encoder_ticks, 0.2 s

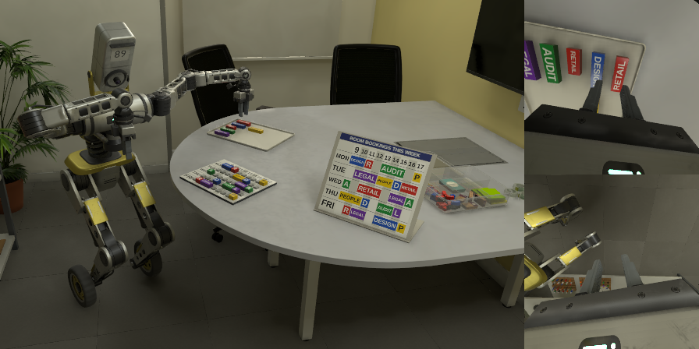R joints 115 36 -86 117 -63 97 8, 329 -98 172, 0 0 -100, 97 -25 0, 35. L joints 82 125 -80 66 -87 95 131, 26 731 72, 0 -1 -100, -17 99 -1, 33. Torso joints 224. Base. Camera 1829 -867 896, -64 63 -44, 68 73 4
3357,2453,1070,3377,1328,3150,2136,35,2980,3476,1140,2797,1059,3134,3537,33,224,0,0,2048

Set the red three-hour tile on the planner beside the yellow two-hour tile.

3358,2453,1071,3376,1328,3151,2136,35,2991,3468,1099,2762,1058,3098,3543,33,224,0,0,2048
